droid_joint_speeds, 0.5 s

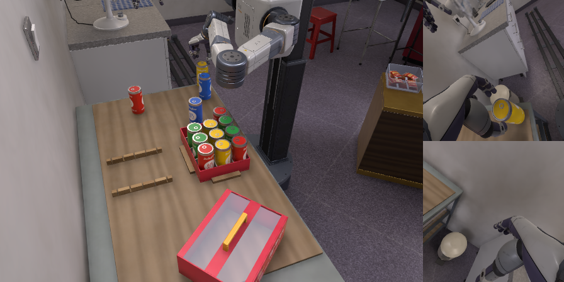R joints 108 69 -76 121 -97 90 -130, 480 -288 1133, 0 0 -100, 100 0 0, 96, tips 15 -12 123, 21 106 124, 4 106 125, -13 107 122, -28 104 102. L joints 87 34 -83 140 67 -68 45, 323 -11 969, -1 1 -100, -42 91 1, 63, tips 15 -8 124, 23 -86 126, 6 -86 125, -10 -40 66, -21 -39 60. Torso joints 649. Camera 736 1254 1649, -26 -71 -66, -94 34 0

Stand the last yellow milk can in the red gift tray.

[0.00, 0.00, 0.00, 0.00, 0.00, 0.00, 0.00, 0.00, 0.000, 0.000, 0.000, 0.000, 0.000, 0.000, 0.000, 0.000, 0.000, 0.000, 0.000, 0.000, 0.000, 0.000, 0.000, -0.08, 0.01, -0.06, 0.00, -0.12, 0.02, -0.01, 0.43, 0.000, -0.017, 0.000, 0.000, 0.007, 0.000, 0.000, 0.009, 0.000, 0.000, 0.000, -0.003, 0.000, -0.002, -0.004, 0.000]
